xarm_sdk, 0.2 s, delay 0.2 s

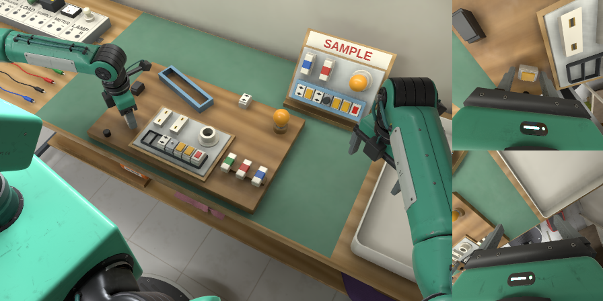R 604 -360 219, 0 1 -100, -28 -96 0, 110. L 456 288 50, 1 0 -100, -37 -93 0, 54. Camera 68 -448 942, 43 40 -81, 64 -77 -4
right.set_servo_cartesian([603.6, -360.1, 218.8, -179.7, 0.1, -16.1])
right.set_gripper_position(850)
left.set_servo_cartesian([455.8, 287.6, 50.0, -179.9, -0.3, -21.6])
left.set_gripper_position(416)

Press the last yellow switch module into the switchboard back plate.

right.set_servo_cartesian([603.7, -360.0, 218.9, -179.7, 0.1, -16.1])
left.set_servo_cartesian([456.1, 288.0, 50.5, -179.9, -0.3, -21.6])
left.set_gripper_position(138)
